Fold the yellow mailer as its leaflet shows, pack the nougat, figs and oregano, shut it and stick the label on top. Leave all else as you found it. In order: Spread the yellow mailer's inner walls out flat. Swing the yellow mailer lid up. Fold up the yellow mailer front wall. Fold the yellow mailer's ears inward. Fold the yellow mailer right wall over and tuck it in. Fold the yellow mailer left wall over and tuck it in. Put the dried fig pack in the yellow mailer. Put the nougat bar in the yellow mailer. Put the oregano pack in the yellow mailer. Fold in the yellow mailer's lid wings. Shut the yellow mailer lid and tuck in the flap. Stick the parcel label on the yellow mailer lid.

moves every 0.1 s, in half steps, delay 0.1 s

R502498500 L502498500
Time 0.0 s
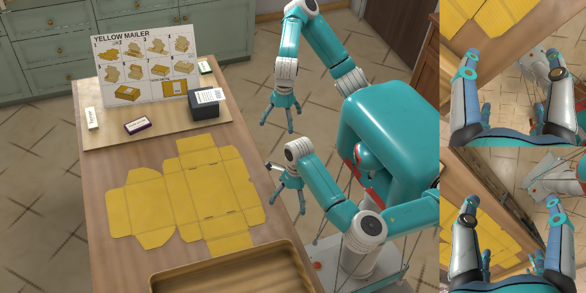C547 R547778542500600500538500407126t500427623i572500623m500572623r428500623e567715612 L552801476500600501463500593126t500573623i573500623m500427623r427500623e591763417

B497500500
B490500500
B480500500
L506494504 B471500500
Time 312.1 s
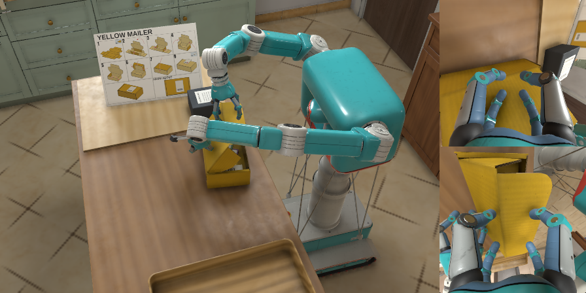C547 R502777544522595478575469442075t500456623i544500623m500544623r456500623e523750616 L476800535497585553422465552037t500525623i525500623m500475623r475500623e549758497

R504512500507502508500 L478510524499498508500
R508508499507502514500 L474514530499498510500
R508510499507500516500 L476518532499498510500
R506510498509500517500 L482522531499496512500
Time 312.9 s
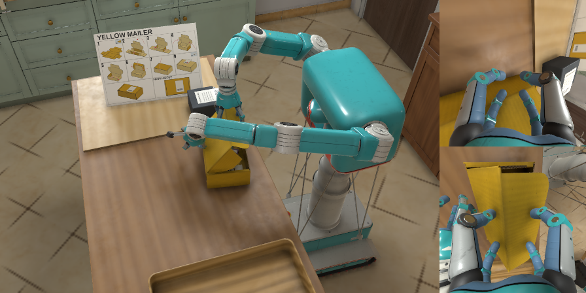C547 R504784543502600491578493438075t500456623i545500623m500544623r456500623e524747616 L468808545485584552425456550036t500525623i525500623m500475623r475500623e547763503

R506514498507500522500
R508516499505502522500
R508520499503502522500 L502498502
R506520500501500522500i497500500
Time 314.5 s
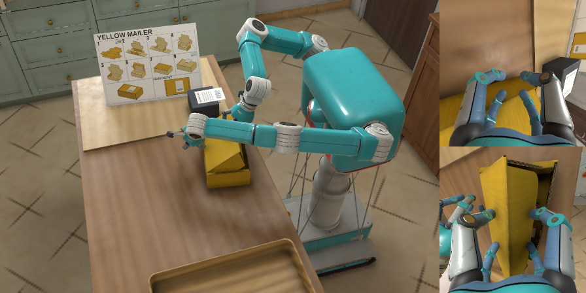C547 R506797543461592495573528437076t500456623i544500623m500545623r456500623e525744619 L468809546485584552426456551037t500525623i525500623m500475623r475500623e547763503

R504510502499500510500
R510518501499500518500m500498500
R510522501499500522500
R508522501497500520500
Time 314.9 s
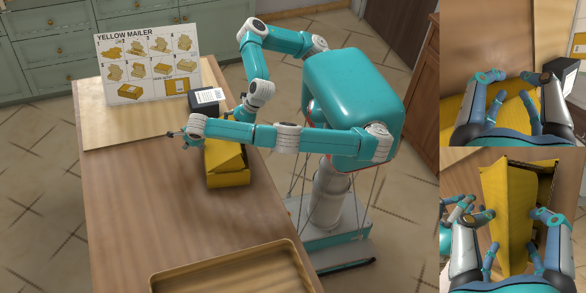C547 R507799543452588495570534437076t500456623i544500623m500545623r456500623e525743618 L468809546485584552426456551037t500525623i525500623m500475623r475500623e547763503

R508520501497500518500m500497501
R508518501499502516500i499500501
R510512501500500498500
R510502501503500478500i500500501
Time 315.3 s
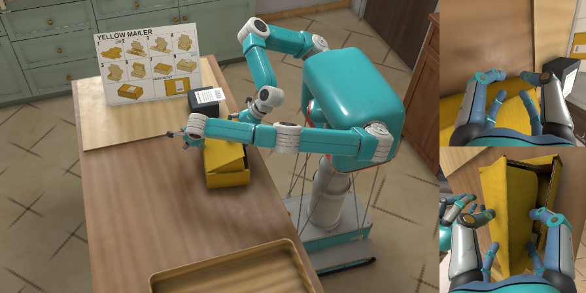C547 R509804544442581493565541437076t500455623i544500623m500545624r455500623e526743617 L468809546485584552426456551037t500525623i525500623m500475623r475500623e547763503

R510498501504500470500i500500499
R510500499504500468500t500502500i500500499m500497499 L502496500
R510504499504500468500i499500499r502500500
R510508501504500468500t500505500i494500500m500494499r507500500
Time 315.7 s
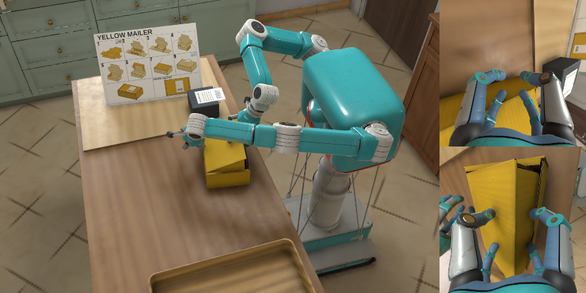C547 R511804544459591495572529437076t500455623i544500623m500544624r453500623e524745619 L468809546485584552426456551037t500525623i525500623m500475623r475500623e547763503

R510512501506498468500t500508499i489500499m500491499r513500499
R510514501504498472500i492500499m500493499r512500499
R508516501502500476500t500502500i498500500m500498500r508500500
R506516502503500480500t500494501i508500501m500508501r497500501
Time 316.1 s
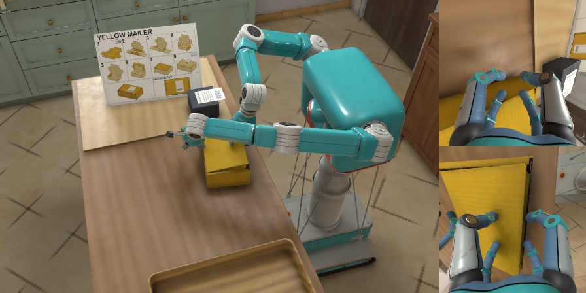C547 R513807544482598497578512438060t500462622i535500622m500536622r460500623e521752619 L468809546485584552426456551037t500525623i525500623m500475623r475500623e547763503

R506514500503500486500r494500501
R504514500503500490500r494500500
R502510500502500494500i503500500r494500500
hold
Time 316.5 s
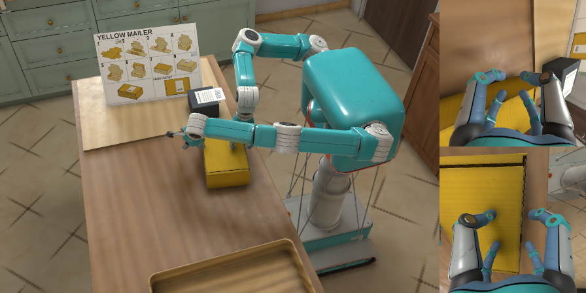C547 R513810544492600499578506438074t500456623i543500623m500543623r457500623e520755618 L468808546485584552426456551037t500525623i525500623m500475623r475500623e547763503

hold
R502498500 L500496500
R502484500r496500501 L496488496
R502468502 L491480493
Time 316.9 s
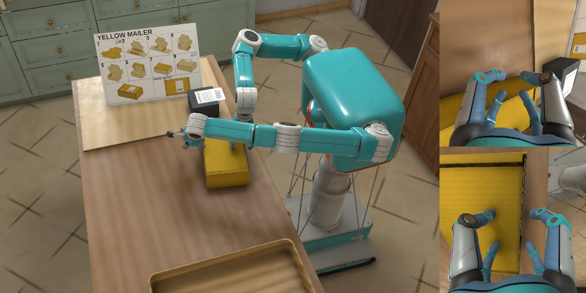C547 R513811544492600499578505438075t500456623i544500623m500544623r456500623e520755618 L468808546485584551426456551037t500525623i525500623m500475623r475500623e547763503

R507456514r501500500 L497466478
R512452525 L506456466
R512450533r503500500 L509448455
R514452535r502500500 L511450455
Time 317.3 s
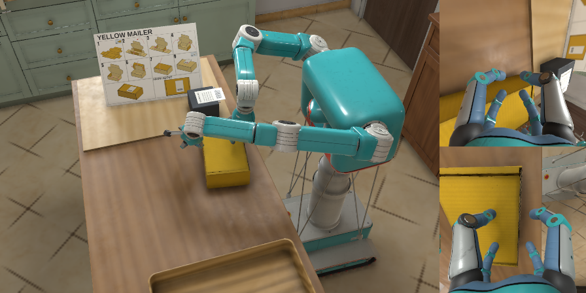C547 R515801548492600499578505438075t500456623i544500623m500544623r454500623e521749623 L467801540485584552426456551037t500525623i525500623m500475623r475500623e547761504

R510468525 L508468469
L505488490
hold
hold
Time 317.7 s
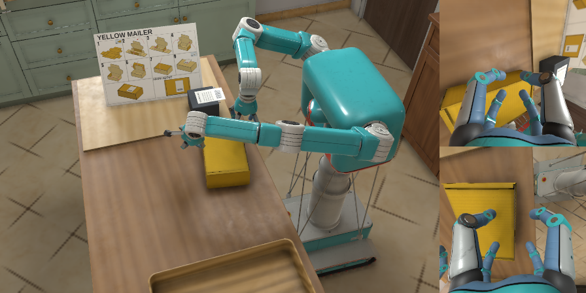C547 R516796552492600499578505438075t500456623i544500623m500544623r455500623e521747626 L468796535485584552426456551037t500525623i525500623m500475623r475500623e548759501

R503490546494468506500t500503500i497500500m500497500r503500500 L522484464t500497500i496500500m500503500r503500500
R502482590487436513500t500512500i488500500m500488500r512500500 L541472425t500489500i489500500m500511500r511500500
R503478606485426519500t500512500i488500500r512500500 L550468414t500496499i493500498m500507498r506500498
R503480602487426523500t500513500i488500500m500488500r512500500 L553476420500500496500t500486494i479500490m500521490r520500491e547460425
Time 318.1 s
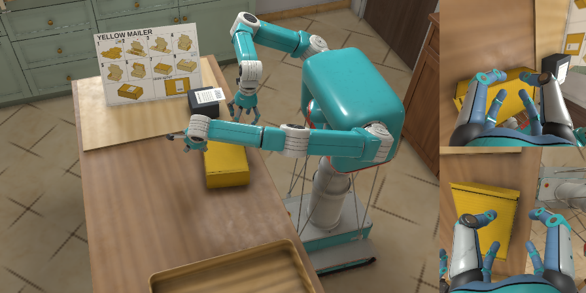C547 R516794564487599489593508465062t500463624i538500623m500538624r461500624e518747647 L474792524485584551426456550025t500519623i519500624m500480623r480500623e555751485

R503480602490426527500t500513500i488500500m500487500r513500500 L561484422499500490500t500496500i496500500m500505500r504500500
R501482602490428529500t500504499i495500499m500495499r505500499 L571490429497502486500t500499502m500500503r499500503
R492490595492428533500t500514494i480500492m500479492r521500492 L576494433497504486500t500502503i506500504m500495504r496500504
R482500587496428536500t500503500i495500500m500495500r506500500 L570496435497504486500t500490495i485500492m500514492r514500493
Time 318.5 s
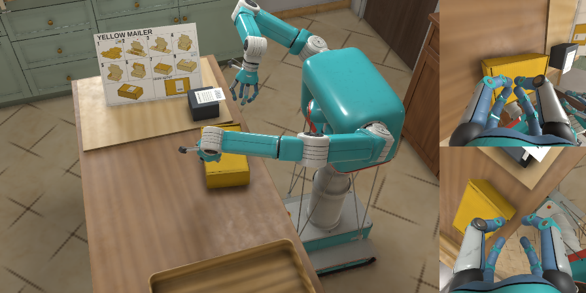C547 R515790586477593470594529517038t500475623i526500623m500526623r473500623e524752678 L488790508491586550423462552014t500514623i512500622m500487623r486500622e566745471

R475506582499430542500t500511496i486500495m500485494r515500494 L541496459499502490500t500499500i499500500m500501500r501500500
R473506580497430544500t500497502i504500503m500504503r496500503 L513496489i503500502m500497502r498500502
R471506582499432548500t500505498i492500497m500492497r508500497
R473508582501436552500t500495503i506500504m500507504r493500504
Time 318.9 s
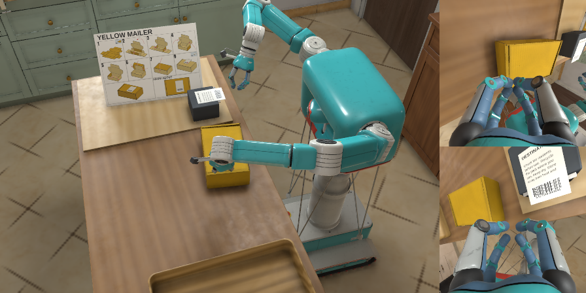C547 R508791604469582452559556558021t500482621i517500621m500516621r484500621e542760703 L495790501497586550422467553010t500512622i511500622m500489622r488500622e569744467

R479514574503440552500i505500502
R478520568503446552500 Lr499500500
R480522557503454548500i503500501r497500501 L502498500
R483522549505460544500m500502500
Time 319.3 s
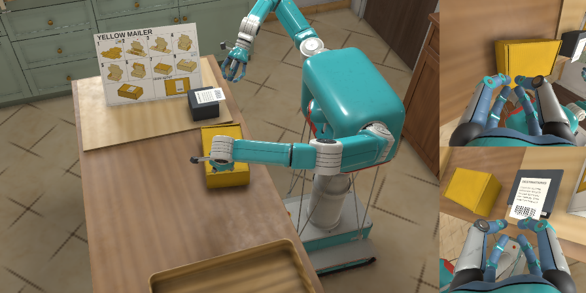C547 R503794618462570440511568573028t500479623i520500623m500520623r480500623e560759714 L495790501497586550422467553013t500513623i513500623m500487623r487500623e569744467

R485520545505464542500
R484524537505470538500
R485530521504476532500
R488536499503484522500
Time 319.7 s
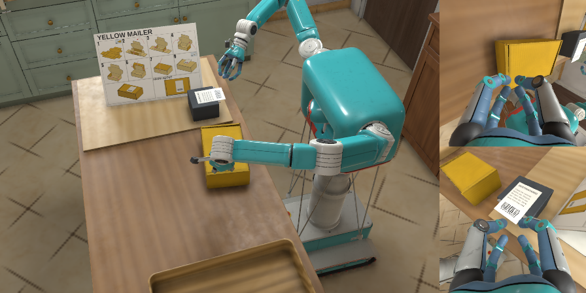C547 R498801629458559431468562572030t500478623i522500623m500522623r479500623e572756716 L495790501497586550422467553013t500513623i513500623m500487623r486500623e569744467

R491538481
R495526480
R499508490
hold
